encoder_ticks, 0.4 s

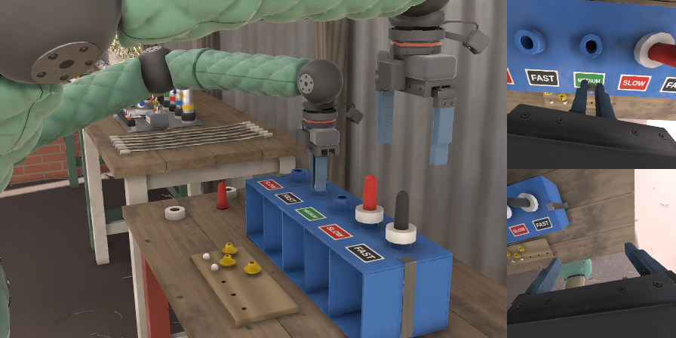R joints -23 133 32 96 128 -88 26, 721 -439 399, 0 0 -100, 0 -100 0, 110. L joints 106 22 -95 91 105 -91 59, 791 -46 216, -1 0 -100, -17 -99 0, 14. Torso joints 479. Base. Camera 237 -1101 611, 35 89 -29, 93 -37 -2
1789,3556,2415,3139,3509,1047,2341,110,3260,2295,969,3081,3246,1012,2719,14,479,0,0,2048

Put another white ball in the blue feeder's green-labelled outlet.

1789,3556,2415,3140,3509,1047,2342,110,3258,2269,962,2985,3239,1007,2739,9,479,0,0,2048
